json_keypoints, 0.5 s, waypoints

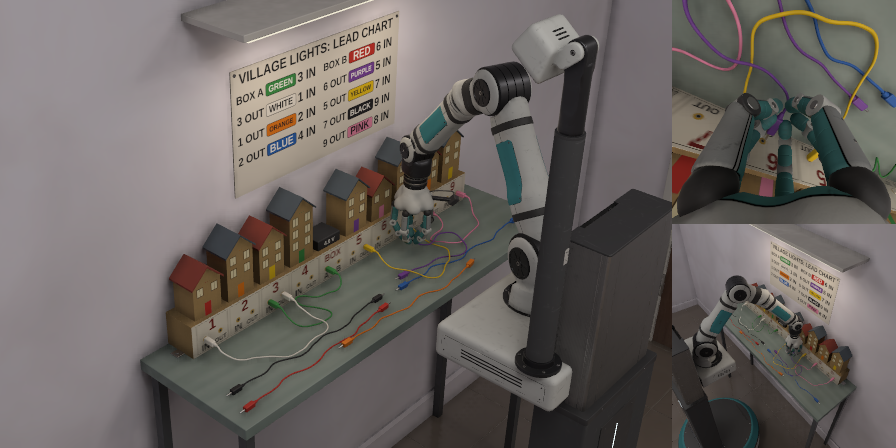R 534 -175 911, 1 0 -100, 38 93 0, 17, tips 0 -16 147, 15 -5 147, 10 13 146, -9 15 147, -16 -7 147. Base. Camera -800 1597 2229, 58 -64 -50, -74 -67 1
{"arm": {"points": [531.8, -175.0, 1031.5, 526.6, -192.6, 911.4, 540.5, -158.3, 911.5], "thumb": [0.0, -16.2, 146.8], "index": [15.4, -5.2, 147.0], "middle": [9.6, 13.3, 146.2], "ring": [-8.7, 14.6, 146.8], "little": [-15.9, -6.6, 147.1]}, "base": [0.0, 0.0, 0.000]}

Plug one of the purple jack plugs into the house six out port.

{"arm": {"points": [540.3, -171.6, 1021.6, 536.8, -187.3, 901.4, 548.6, -155.2, 901.8], "thumb": [0.0, -16.6, 146.5], "index": [16.2, -5.6, 146.7], "middle": [9.8, 13.9, 146.1], "ring": [-12.8, -3.4, 139.7], "little": [-7.9, 10.5, 139.8]}, "base": [-0.2, -0.2, 0.000]}
